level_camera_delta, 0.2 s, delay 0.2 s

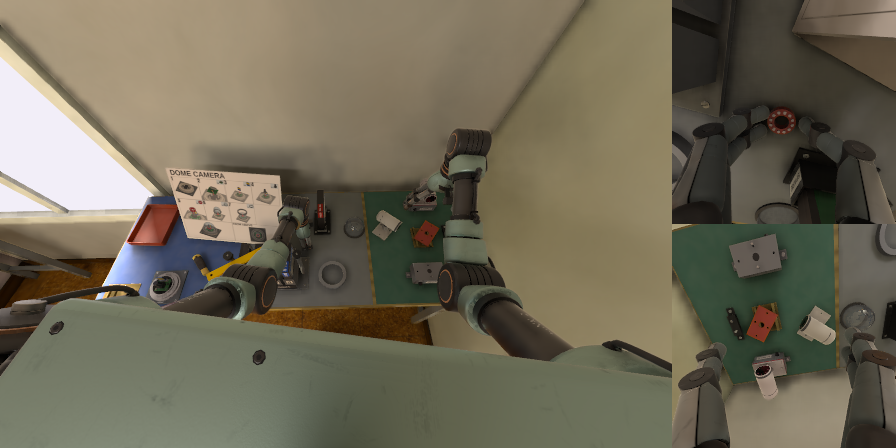R 300 578 418, 0 100 0, -99 0 12, 126, tips 0 -75 146, 12 74 147, -12 74 147. L -126 823 422, 0 100 0, -29 0 96, 34, tips 0 25 146, 12 -24 146, -12 -27 147. Base. Camera 839, 0 85 52, 100 0 0

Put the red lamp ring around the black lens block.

R500500501 L499503499500500500478t500493500i500506500m500507500 B500500500
